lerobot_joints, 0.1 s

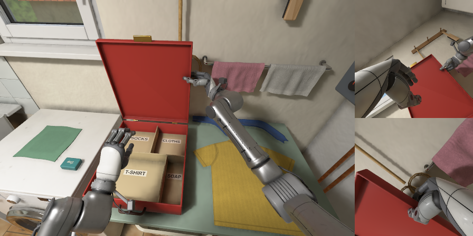R joints 44 14 -27 84 35 -21 89, 815 36 377, 22 98 2, 97 -22 5, 6, tips 17 38 133, 25 59 134, 6 61 134, -11 62 130. L joints -18 21 -5 144 151 17 -134, 500 207 286, 95 -8 -29, -29 2 -96, 34, tips 14 -26 134, 24 -76 136, 7 -76 135, -11 -77 131. Torso joints 850. Base. Head 6 40. Camera 137 9 708, 76 8 -65, 10 -99 0
{"right_j1.pos": 44.5, "right_j2.pos": 14.2, "right_j3.pos": -26.5, "right_j4.pos": 83.9, "right_j5.pos": 34.9, "right_j6.pos": -21.4, "right_j7.pos": 88.7, "right_grip.pos": 6, "right_thumb_x.pos": 16.6, "right_thumb_y.pos": 37.8, "right_thumb_z.pos": 132.6, "right_index_x.pos": 24.7, "right_index_y.pos": 59.2, "right_index_z.pos": 134.5, "right_middle_x.pos": 6.2, "right_middle_y.pos": 60.8, "right_middle_z.pos": 134.3, "right_ring_x.pos": -11.1, "right_ring_y.pos": 62.0, "right_ring_z.pos": 129.8, "left_j1.pos": -17.9, "left_j2.pos": 21.3, "left_j3.pos": -5.1, "left_j4.pos": 143.7, "left_j5.pos": 151.2, "left_j6.pos": 17.0, "left_j7.pos": -134.2, "left_grip.pos": 33, "left_thumb_x.pos": 14.5, "left_thumb_y.pos": -25.6, "left_thumb_z.pos": 134.3, "left_index_x.pos": 24.4, "left_index_y.pos": -76.0, "left_index_z.pos": 135.8, "left_middle_x.pos": 6.6, "left_middle_y.pos": -75.6, "left_middle_z.pos": 135.2, "left_ring_x.pos": -11.2, "left_ring_y.pos": -76.8, "left_ring_z.pos": 130.8, "t1.pos": 849.6, "forward.pos": 0.0, "left.pos": 0.0, "turn_left.pos": 0.0, "pan.pos": 5.7, "tilt.pos": 40.1}

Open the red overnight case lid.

{"right_j1.pos": 46.9, "right_j2.pos": 11.8, "right_j3.pos": -24.0, "right_j4.pos": 79.5, "right_j5.pos": 33.2, "right_j6.pos": -25.4, "right_j7.pos": 90.9, "right_grip.pos": 0, "right_thumb_x.pos": 10.9, "right_thumb_y.pos": 46.7, "right_thumb_z.pos": 130.1, "right_index_x.pos": 23.6, "right_index_y.pos": 53.4, "right_index_z.pos": 132.0, "right_middle_x.pos": 6.0, "right_middle_y.pos": 58.0, "right_middle_z.pos": 133.2, "right_ring_x.pos": -11.1, "right_ring_y.pos": 58.2, "right_ring_z.pos": 128.2, "left_j1.pos": -17.8, "left_j2.pos": 21.4, "left_j3.pos": -5.1, "left_j4.pos": 143.7, "left_j5.pos": 151.2, "left_j6.pos": 17.1, "left_j7.pos": -134.2, "left_grip.pos": 33, "left_thumb_x.pos": 14.5, "left_thumb_y.pos": -25.9, "left_thumb_z.pos": 134.1, "left_index_x.pos": 24.4, "left_index_y.pos": -76.0, "left_index_z.pos": 135.9, "left_middle_x.pos": 6.6, "left_middle_y.pos": -76.1, "left_middle_z.pos": 135.2, "left_ring_x.pos": -11.1, "left_ring_y.pos": -76.8, "left_ring_z.pos": 130.8, "t1.pos": 849.3, "forward.pos": 0.2, "left.pos": 0.0, "turn_left.pos": 0.0, "pan.pos": 5.6, "tilt.pos": 40.1}
